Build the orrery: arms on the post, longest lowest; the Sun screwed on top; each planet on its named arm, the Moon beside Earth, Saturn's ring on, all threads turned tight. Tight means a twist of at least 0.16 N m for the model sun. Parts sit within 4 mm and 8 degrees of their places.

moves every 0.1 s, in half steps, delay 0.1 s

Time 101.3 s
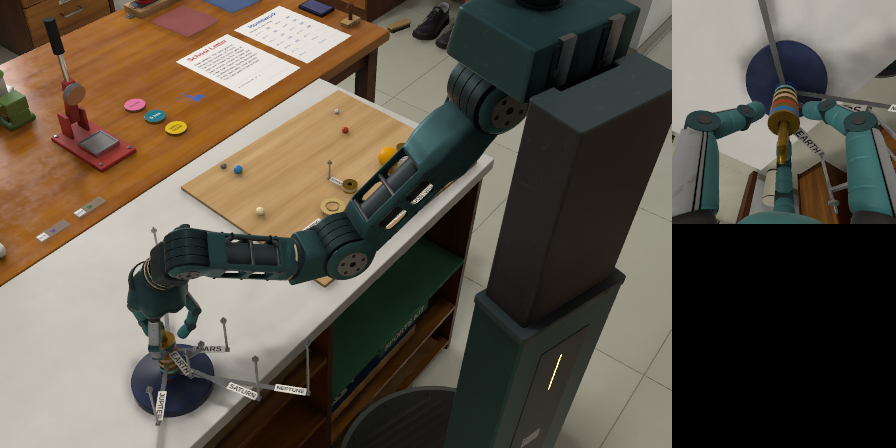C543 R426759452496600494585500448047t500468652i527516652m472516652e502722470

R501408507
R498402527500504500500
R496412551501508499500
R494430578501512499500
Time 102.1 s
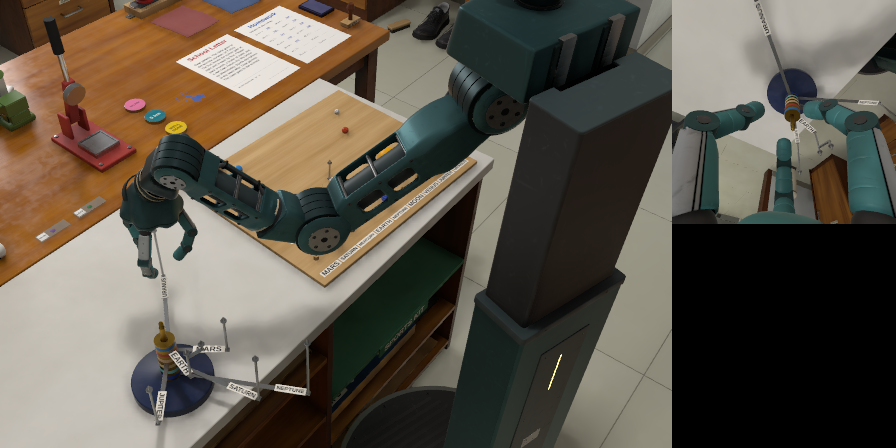C543 R425729474495600495578501438048t500467652i528516652m472516652e492713477

R515500611501520499500
R520506608501520499500
R526510608501520499500
R530514607501520499500
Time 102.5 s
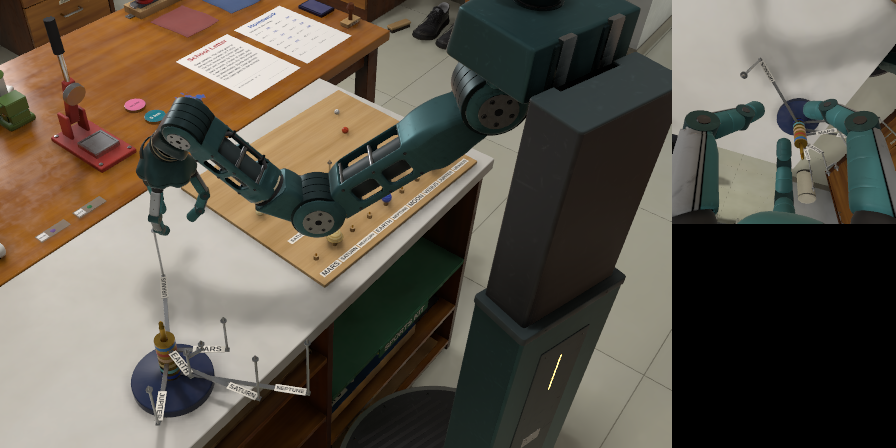C543 R428729498496600496569500427048t500467652i528516652m472516652e492716489

R534516605501520499500
R540520600501518499500
R545522599501518499500
R547522596501520499500
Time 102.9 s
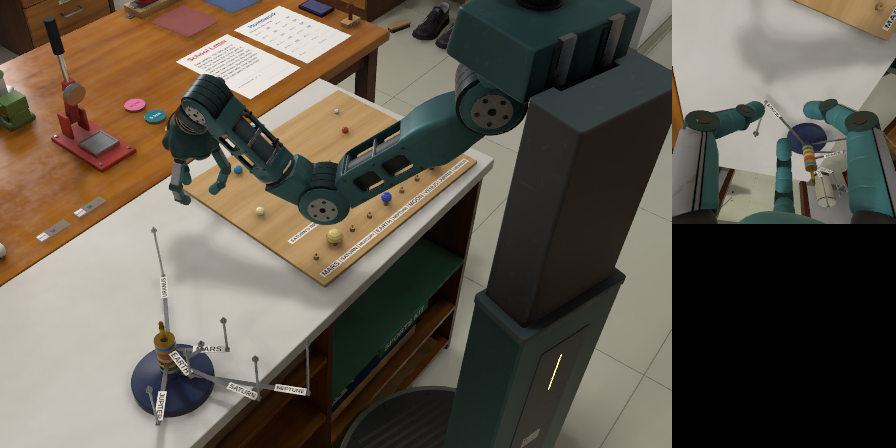C543 R436733521496600497557500418048t500467652i528516652m472516652e496720501

R552524594501520499500
R557528592501520499500
R562530588503520497500
R566530583503520497500
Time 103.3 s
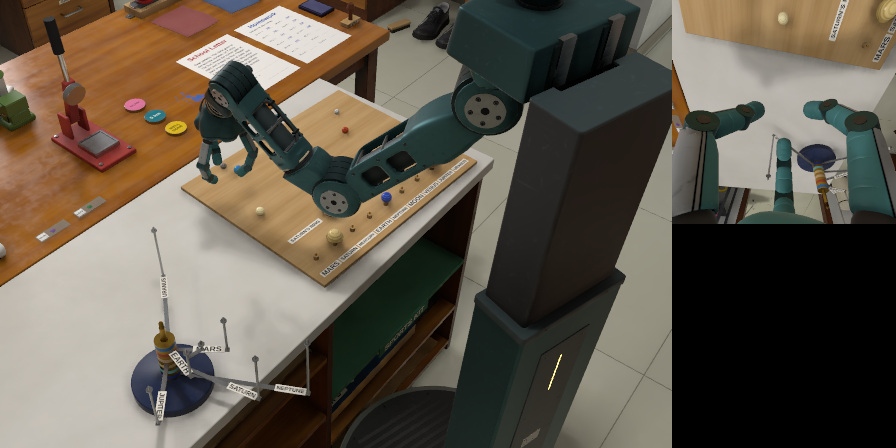C543 R447738541496600498545500410048t500467652i528516652m472516652e504724511

R569532581501520499500
R572534575501520499500
R576536571501520499500
R579536568501520499500
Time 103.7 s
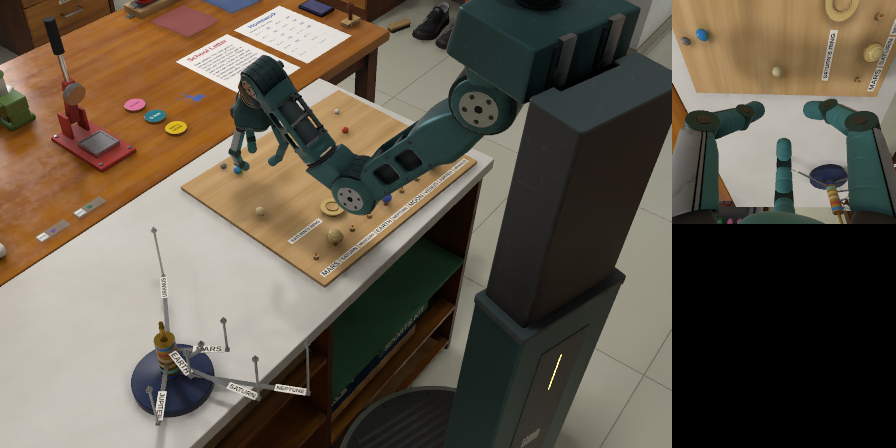C543 R462745559497600499530500405048t500467652i528516652m472516652e513729517

R581538564501520499500
R584540558501520499500
R587540553500522497500
R588542549500522497500
